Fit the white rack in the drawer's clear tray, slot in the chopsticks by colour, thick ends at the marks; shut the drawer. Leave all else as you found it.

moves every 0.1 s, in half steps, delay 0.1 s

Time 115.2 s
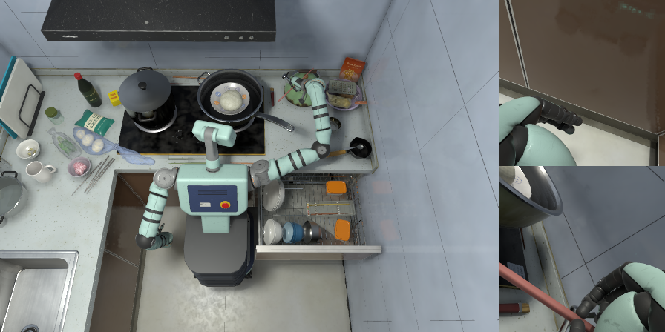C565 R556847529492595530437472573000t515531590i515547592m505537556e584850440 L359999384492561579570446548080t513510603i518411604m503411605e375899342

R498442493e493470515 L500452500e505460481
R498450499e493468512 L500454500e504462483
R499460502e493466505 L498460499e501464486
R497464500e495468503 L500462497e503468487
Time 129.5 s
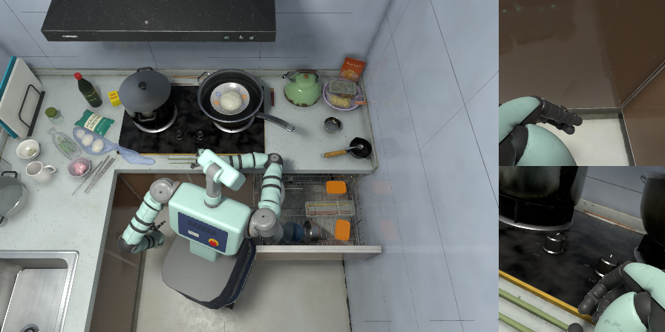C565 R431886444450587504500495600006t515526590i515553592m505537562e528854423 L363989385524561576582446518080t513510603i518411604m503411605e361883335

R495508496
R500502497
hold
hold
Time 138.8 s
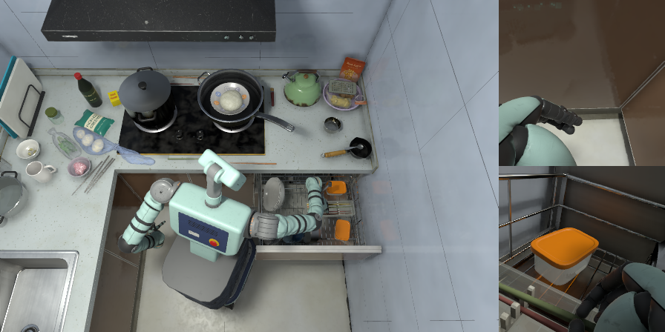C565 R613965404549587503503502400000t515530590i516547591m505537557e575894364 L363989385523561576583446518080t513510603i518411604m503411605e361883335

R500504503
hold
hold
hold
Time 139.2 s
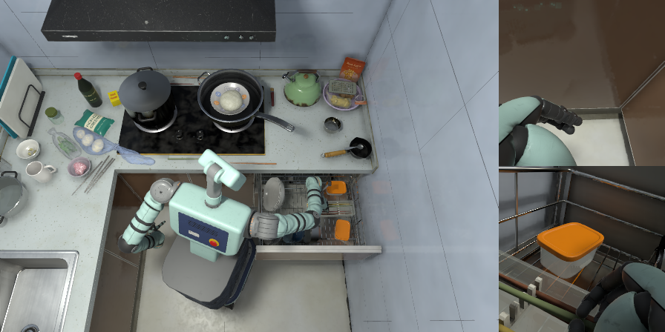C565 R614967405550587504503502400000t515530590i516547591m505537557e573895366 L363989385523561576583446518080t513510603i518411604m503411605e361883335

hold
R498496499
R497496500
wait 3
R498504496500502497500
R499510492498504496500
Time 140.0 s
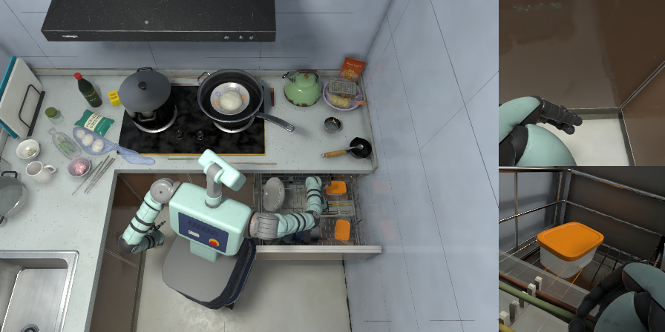C565 R614967405550586504503502400000t515530590i516547591m505537557e573895366 L363989385523561576583446518080t513510603i518411604m503411605e361883335

R498512493498504496500
R498510496500504497500
R500504497
hold
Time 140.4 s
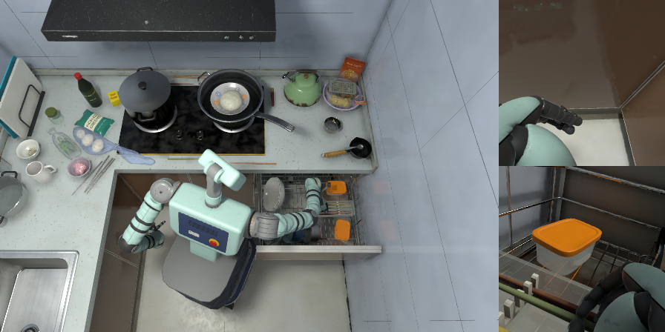C565 R614970404552585501500501400000t515530590i516547591m505537557e571896368 L363989385523561576583446518080t513510603i518411604m503411605e361883335

hold
R498498499501498498500
R498500499
R498502499
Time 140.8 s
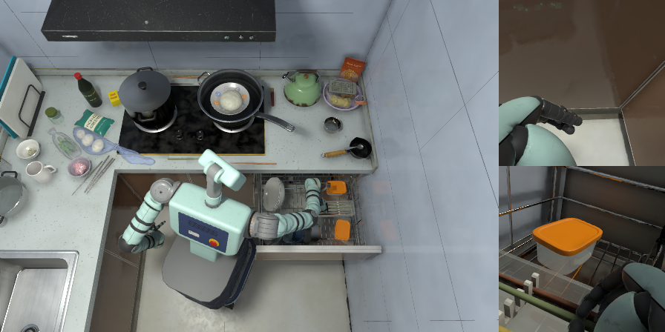C565 R614970404553585502501502400000t515530590i516547591m505537557e571896368 L363989385523561576583446518080t513510603i518411604m503411605e361883335

R498504499
hold
hold
hold
Ri500499500
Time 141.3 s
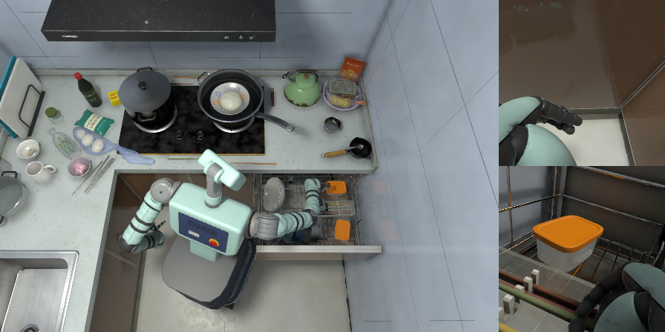C565 R614972404553585502501502400000t515530590i516547591m505537557e571897368 L363989385523561576583446518080t513510603i518411604m503411605e361883335

Rt500501500i500499500
Rt500499500i500501500
Rt500498500i500502500
Rt500497500i500503500
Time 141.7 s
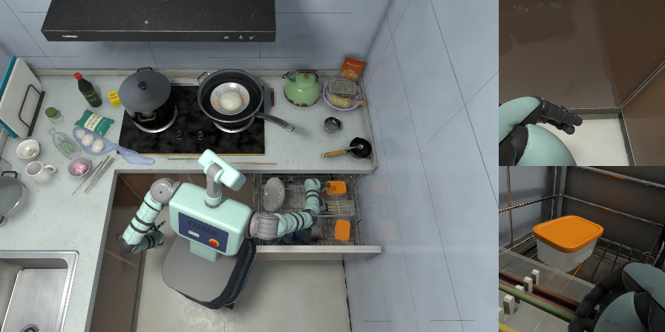C565 R614972404553585502501502400001t515529590i515548592m505537557e571897368 L363989385523561576583446518080t513510603i518411604m503411605e361883335

Rt500497500i499503500
Rt500499500i500503500m500500503
Rt500499500i500502500m500500504
Ri500502500m500500502
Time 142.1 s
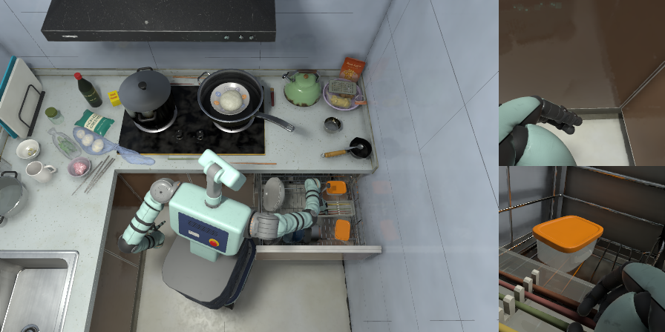C565 R614972404553585502501502400004t515527590i515551592m505537558e571897368 L363989385523561576583446518080t513510603i518411604m503411605e361883335

R498494499m500500503
R498486499
R498478499t500500501
R498472499
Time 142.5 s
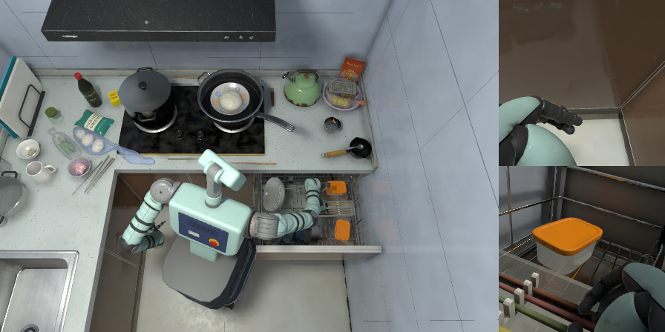C565 R613969404553585502501502400006t515526590i515553592m505537562e572896367 L363989385523561576583446518080t513510603i518411604m503411605e361883335

R501464498
R500464500
R498468499
R498478499
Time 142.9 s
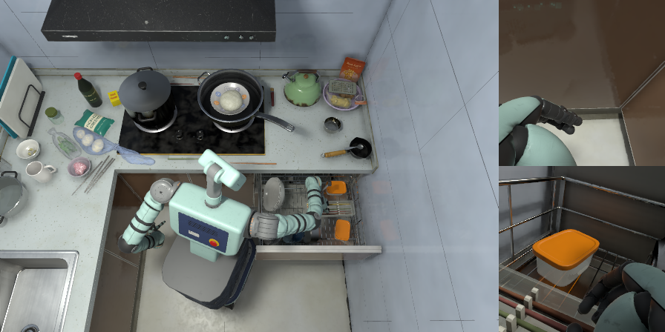C565 R614963404553585502501502400006t515527591i515553592m505537562e574894365 L363989385523561576583446518080t513510603i518411604m503411605e361883335

hold
hold
hold
R497486488
R498474473500502500500
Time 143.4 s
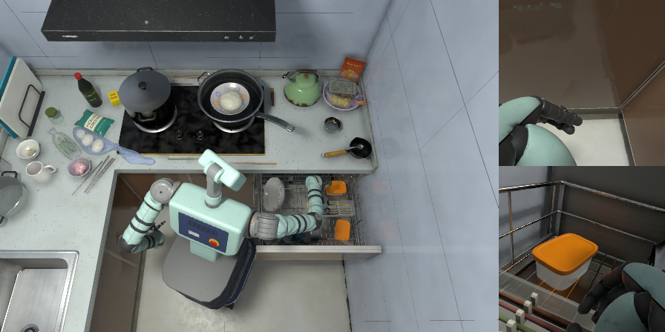C565 R614961404553585502501502400006t515527591i515553592m505537562e576893362 L363989385523561576583446518080t513510603i518411604m503411605e361883335

R496462453503506502500
R491450437505510504500
R486436430508520506500
R480428433511530512500
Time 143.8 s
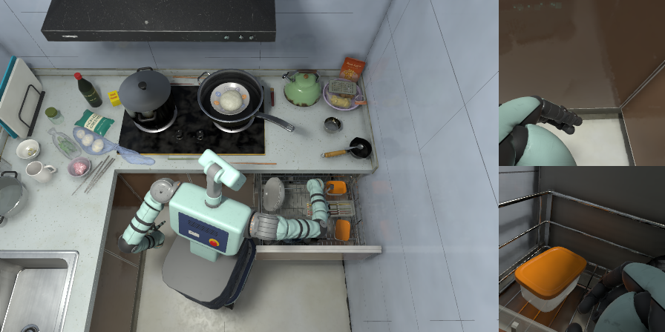C565 R613954394552585502497504400006t515527591i515553592m505537562e581888352 L363989385523561576583446518080t513510603i518411604m503411605e361883335

R474426443516536512500
R468424454518542512500
R459420468520546511500
R451418481520550511500
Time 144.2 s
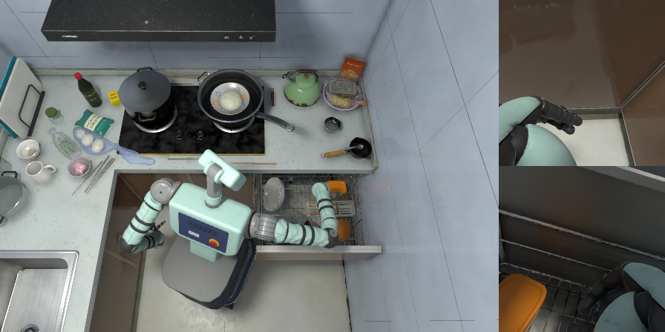C565 R607938382546589501471515405006t515527591i515553592m505537562e588872338 L363989385523561576583446518080t513510603i518411604m503411605e361883335

R444420496519552508500
R440422508519552505500
R438426520519552502500
R438432530516552500500
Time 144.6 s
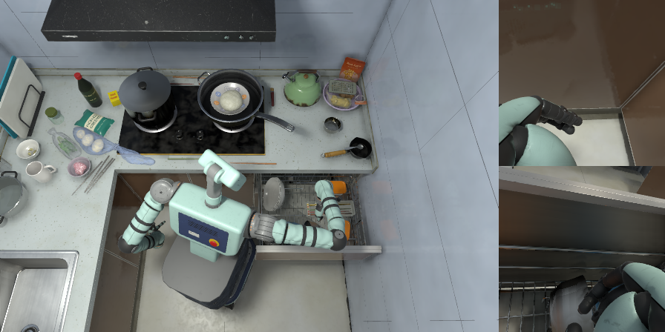C565 R595921380542591499438527426006t515527591i515553592m505537562e591853332 L363989385523561576583446518080t513510603i518411604m503411605e361883335

R437438537513552500500
R439442541510550500500
R442448543507550501500
R444452545506550499500
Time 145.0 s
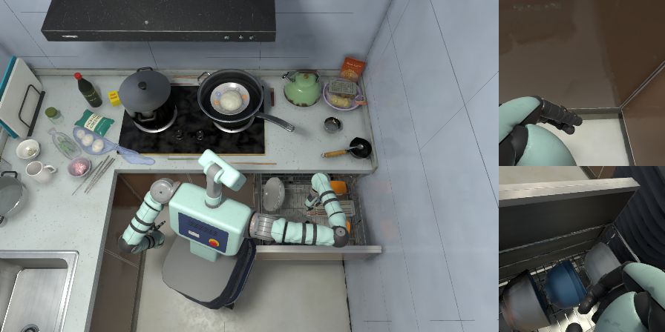C565 R581908388542590492416535457006t515527591i515553592m505537562e591845335 L363989385523561576583446518080t513510603i518411604m503411605e361883335

R445454546503550500500
R446456549502548501500
R444458550500550503500
R444460550500552503500
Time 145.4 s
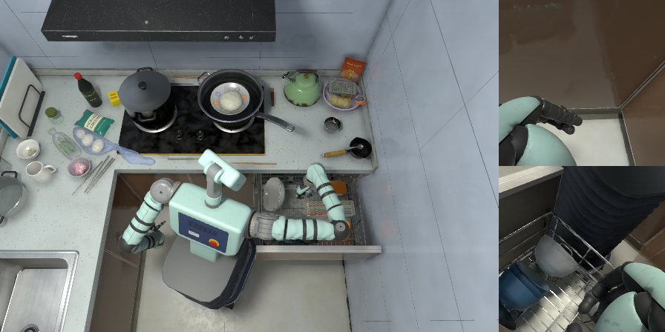C565 R569898397538590479407537491006t515527591i515553592m505537562e592846342 L363989385523561576583446518080t513510603i518411604m503411605e361883335

R446462552501552506500
R446462552500554510500
R446464552500554510500
R445466553498554512500
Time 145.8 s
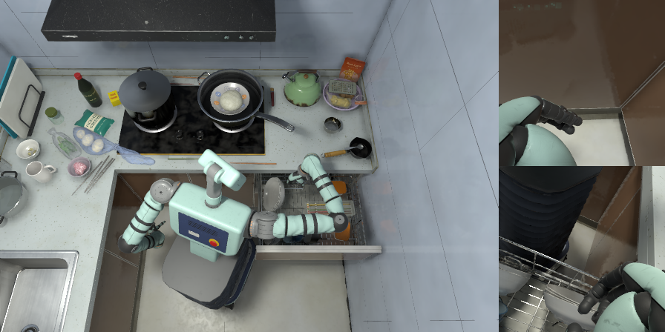C565 R557890408523591465410534528006t515527591i515553592m505537562e592847351 L363989385523561576583446518080t513510603i518411604m503411605e361883335

R445466553500556513500
R446468552502556514500
R446470549503556518500
R445472546505556519500
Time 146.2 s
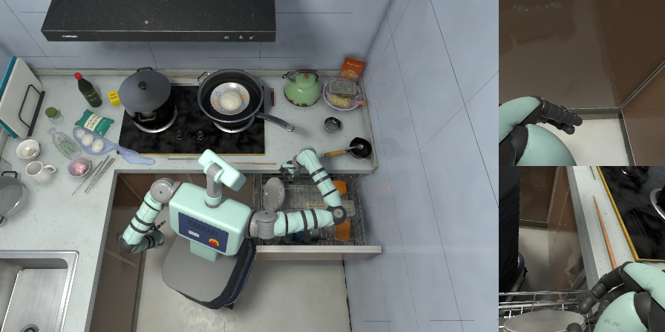C565 R544883419500591459427528562006t515527591i515553592m505537562e592848359 L363989385523561576583446518080t513510603i518411604m503411605e361883335

R445474546506556518500e497512513
R445478543508554516500
R445482540509552517500
R446486539510550516500
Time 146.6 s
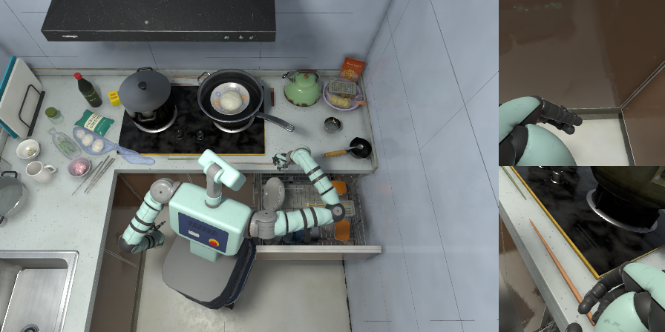C565 R532879430473591468456518588006t515527591i515553592m505537562e591849362 L363989385523561576583446518080t513510603i518411604m503411605e361883335

R446492536512546514500
R443498533510540513500
R444510529510534510500
R444524525509526507500
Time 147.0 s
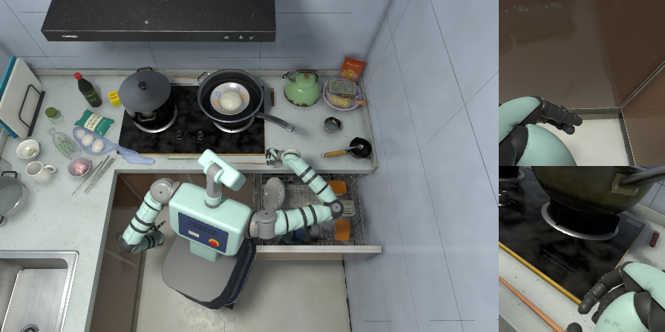C565 R519878438456588486487509599006t515527591i515553592m505537562e590851366 L363989385523561576583446518080t513510603i518411604m503411605e361883335

R459538516508518506500
R475544508506512505500
R489536501503506502500
R494524498
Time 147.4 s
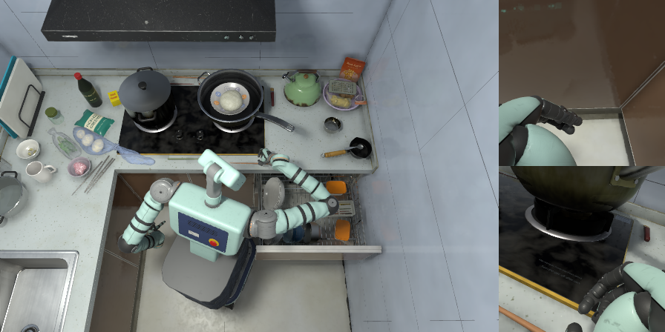C565 R510886443450587497501504600006t515527591i515553592m505537562e588858372 L363989385523561576583446518080t513510603i518411604m503411605e361883335

R498510499
R498502499
R498498499500502500500
hold
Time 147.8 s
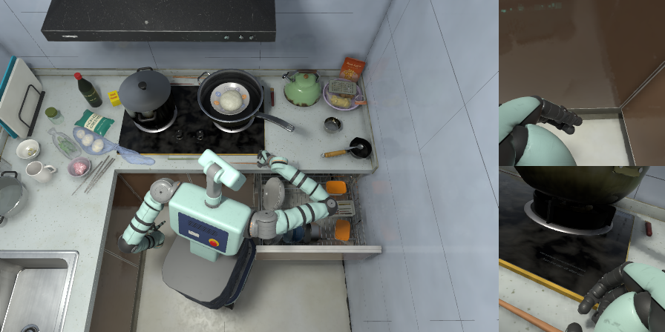C565 R510889443450587498502504600006t515527591i515553592m505537562e587861372 L363989385523561576583446518080t513510603i518411604m503411605e361883335

hold
R498510499
R500522497
R500524497500498500500
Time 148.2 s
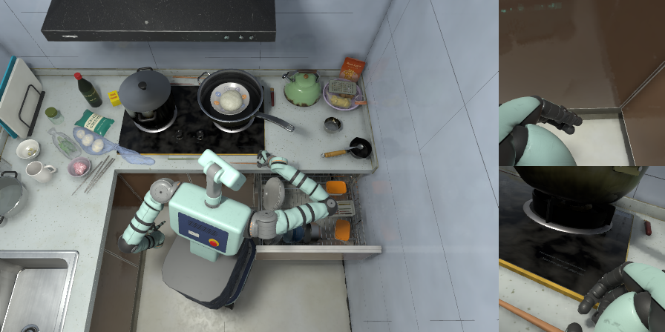C565 R510891443450587498503504600006t515527591i515553592m505537562e587862372 L363989385524561576583446518080t513510603i518411604m503411605e361883335

R500522497
R500518497
R500512500
R500506500
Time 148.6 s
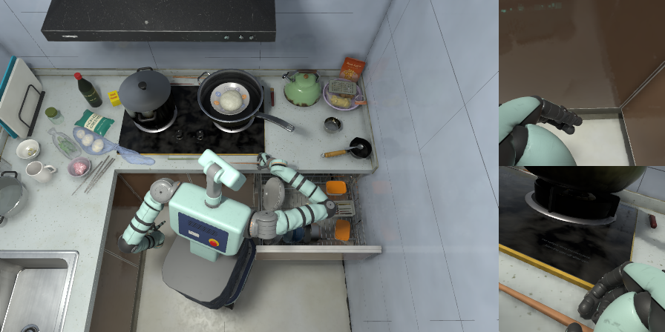C565 R510896442450587498502504600006t515527591i515553592m505537562e587865370 L363989385523561576583446518080t513510603i518411604m503411605e361883335

R500502500
hold
hold
R498498499503500500500t500502500i500497500
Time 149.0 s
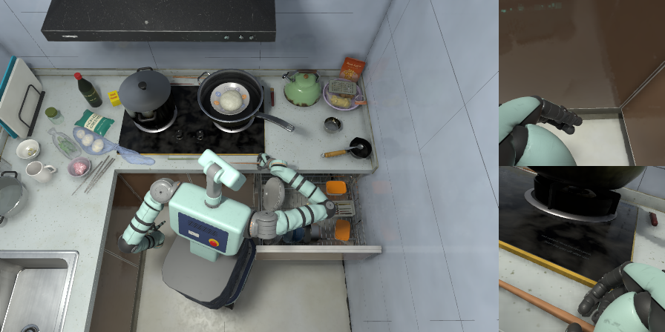C565 R510897443450587498502504600005t515527591i515553592m505537562e586866370 L363989385523561576583446518080t513510603i518411604m503411605e361883335

R500498497506500499500t499505500i500495500
R500498497508500499500
R498500499511500499500i501495500
R498500499510500500500t500503500i501495500
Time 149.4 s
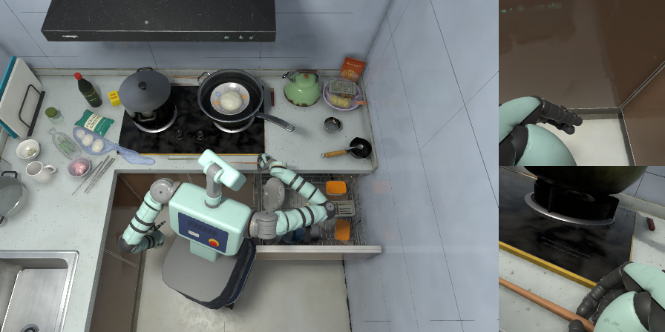C565 R510897443450587502502499600000t515530591i515548592m505537562e586867369 L363989385524561576583446518080t513510603i518411604m503411605e361883335

R498500499507500501500t500499499i500499499
Rt500501498i500498498m500500498
R498500499m500500497
Rt500503499i501496498
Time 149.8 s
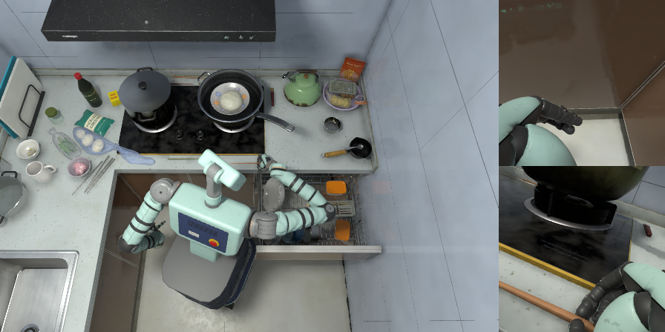C565 R510897443450587506502494600000t515530590i516547591m505537561e586869367 L363989385523561576583446518080t513510603i518411604m503411605e361883335

Rm500500497
Rt500502500i501498499
Ri500497499m500500497
Rt500503500
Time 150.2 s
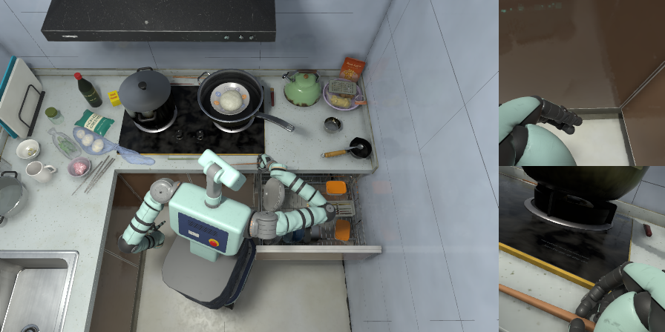C565 R510897443450587506502494600000t515531589i516547591m505537558e587869367 L363989385523561576583446518080t513510603i518411604m503411605e361883335

R498496499t500502500m500500498
R498492499
R498488499t500501500i501498499
R498476499i500498499
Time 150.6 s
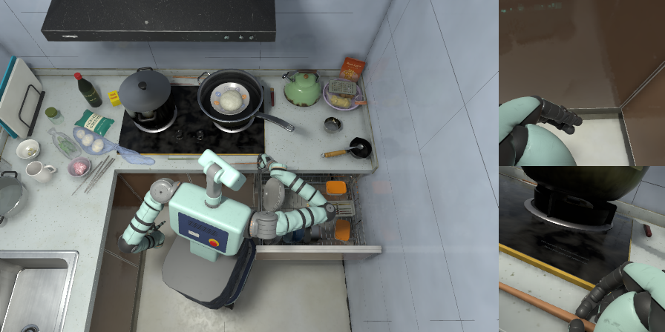C565 R510897443450587506502495600000t515530590i516546592m505537555e587869368 L363989385523561576583446518080t513510603i518411604m503411605e361883335

R498466499m500500501
R500466497t500502499
R500468497
R498480499
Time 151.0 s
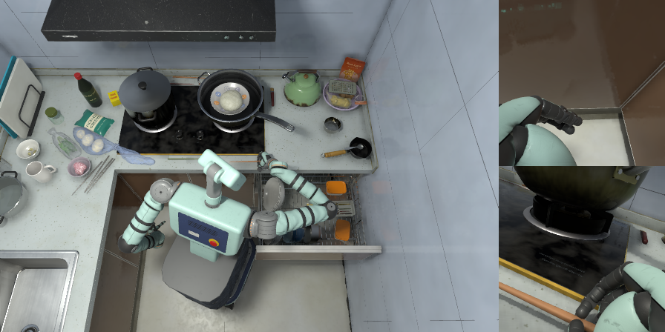C565 R510891443450587506502494600000t515530591i516546592m506537556e587865369 L363989385524561576583446518080t513510603i518411604m503411605e361883335

hold
hold
R505478497
R511460493498496499500
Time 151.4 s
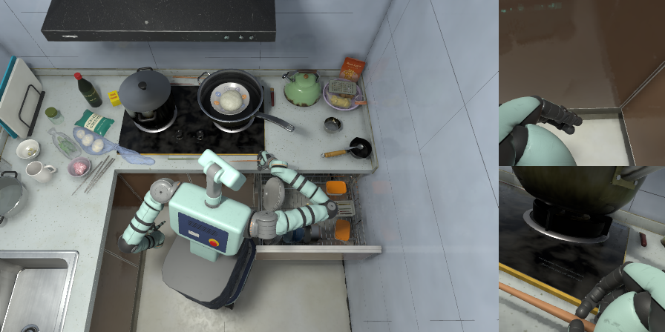C565 R510889443450587506502494600000t515530590i516546592m506537556e587863369 L363989385523561576583446518080t513510603i518411604m503411605e361883335

R525452484497490495500
R542450477496484492500
R547456471495478491500
R549468467493474487500
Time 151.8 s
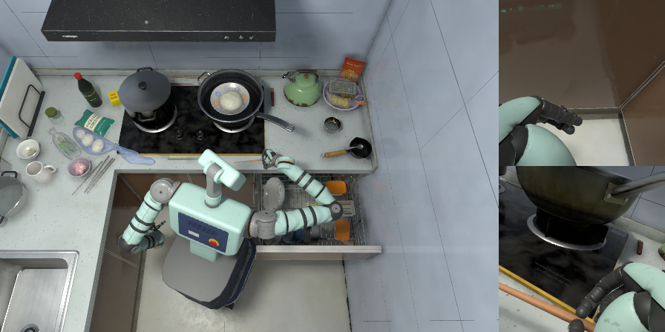C565 R517879439454589500493497600000t515530590i516546592m506537556e590853364 L363989385524561576583446518080t513510603i518411604m503411605e361883335

R546476468492468484500
R545484467492462481500
R546492465493460479500
R546498462495458478500
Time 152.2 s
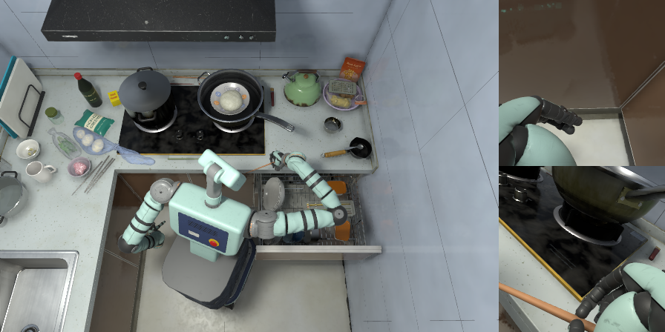C565 R528875431468594485468504595000t515530590i516546592m506537556e592845357 L363989385523561576583446518080t513510603i518411604m503411605e361883335

R546502458496456476500
R548506456497454478500
R546512458499454479500
R545516457499454479500
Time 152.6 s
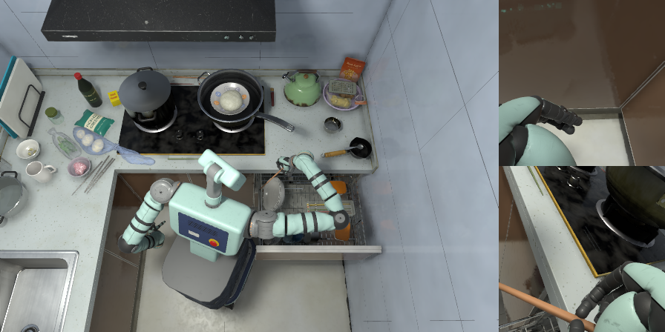C565 R541877421493597476437514576000t515530590i516546592m506537556e592841350 L363989385523561576583446518080t513510603i518411604m503411605e361883335

R546520455501454480500
R546524455502454481500
R545526457504454483500
R542528457504454485500
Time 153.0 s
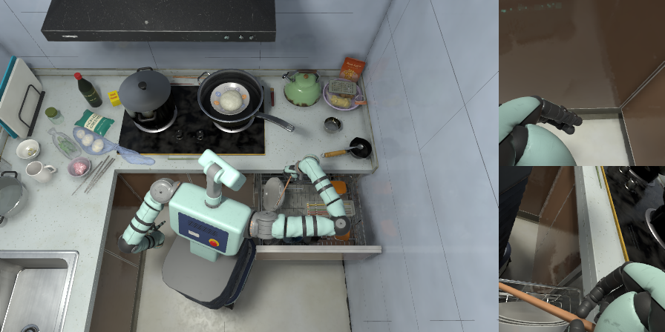C565 R551881412512597479419522554000t515530590i516546592m506537556e592839345 L363989385523561576583446518080t513510603i518411604m503411605e361883335

R541528458503456487500
R541530461504458488500
R540532463503460490500
R537532463502460491500
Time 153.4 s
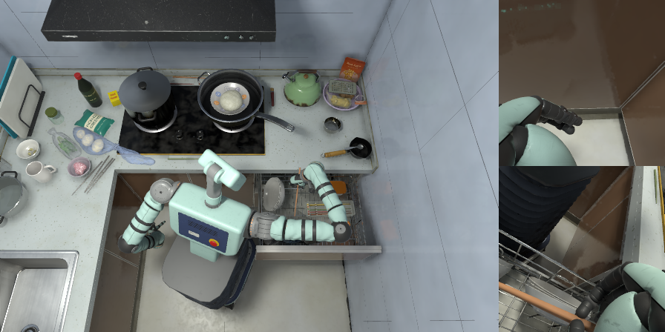C565 R561889404526596490407528526000t515530590i516546592m506537556e591835337 L363989385523561576583446518080t513510603i518411604m503411605e361883335

R539534464502460494500
R540538466502460494500
R540540466501460496500
R543544465500458497500
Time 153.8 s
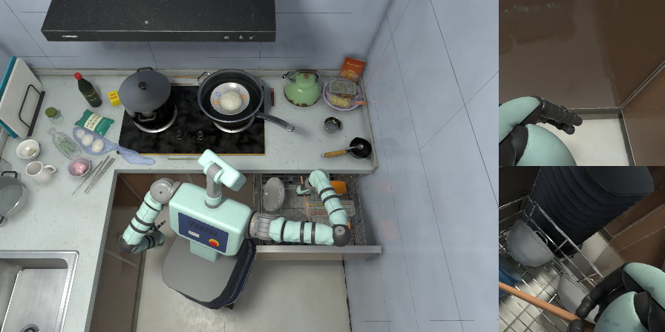C565 R570898397531595500405531497000t515530590i516546592m506537556e589830332 L363989385523561576583446518080t513510603i518411604m503411605e361883335

R545550467497454498500
R548554469495452496500
R550560473492452497500
R550562476489452494500
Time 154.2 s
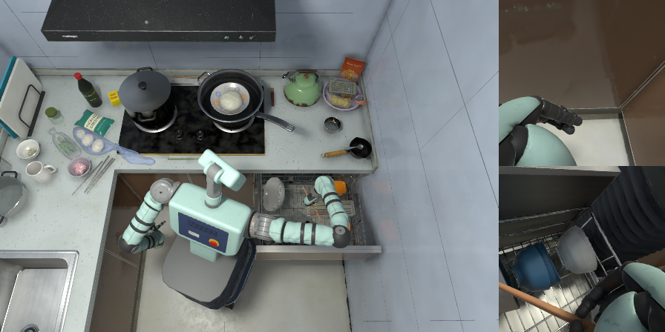C565 R581910390530595509413532463000t515530590i516546592m506537556e589833331 L363989385523561576583446518080t513510603i518411604m503411605e361883335

R549566480487452494500
R548568485485452493500
R545568492483454489500
R544570499483454486500
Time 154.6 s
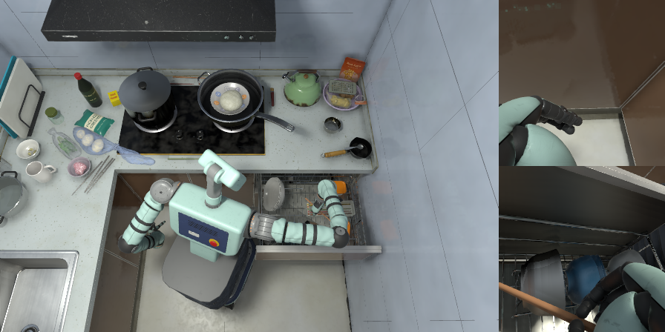C565 R592926386529595510433528431000t515530590i516546592m506537556e591847334 L363989385523561576583446518080t513510603i518411604m503411605e361883335

R542570508481456485500
R539568516481458482500
R535566523483458479500
R535566530485458478500
